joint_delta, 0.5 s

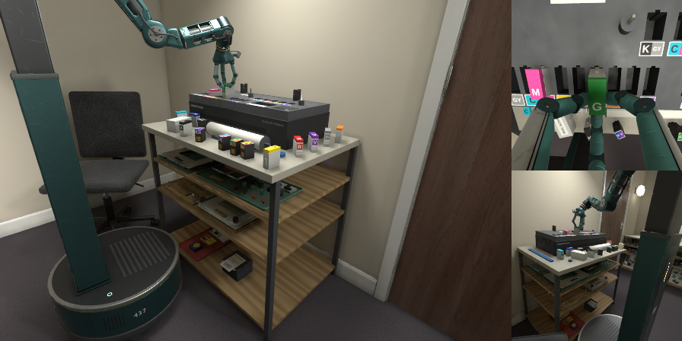R joints 16 28 77 44 -93 103, 567 -50 992, 10 5 -99, -39 -91 -9, 22, tips 0 -19 152, 18 10 152, -16 9 152. Torso joints 829. Base. Camera -142 -1149 1107, 58 71 -38, 78 -63 2

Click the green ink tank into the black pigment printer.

R473533438453507515485t500516492i482487489m519489489
